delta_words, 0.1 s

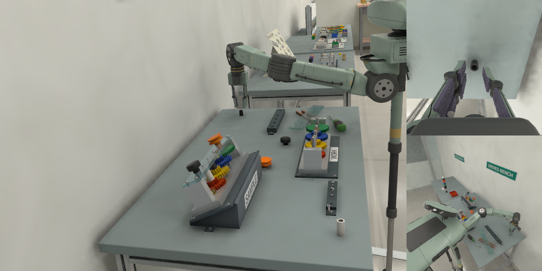R 119 508 1914, 0 100 -1, -95 0 31, 31. Base. Camera 568, -4 32 95, 99 11 0

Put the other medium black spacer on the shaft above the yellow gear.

R down 3 away 1 tipaway 0 B500500500
